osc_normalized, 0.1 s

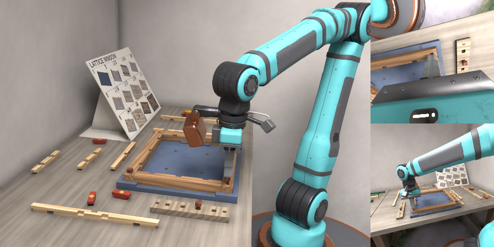R 335 282 871, 0 0 -100, 11 99 0, 0. Camera 398 1089 1264, 5 -95 -32, -100 -7 4

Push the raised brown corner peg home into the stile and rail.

[-0.003, 0.001, -0.016, 0.000, 0.000, 0.000, 1.00]
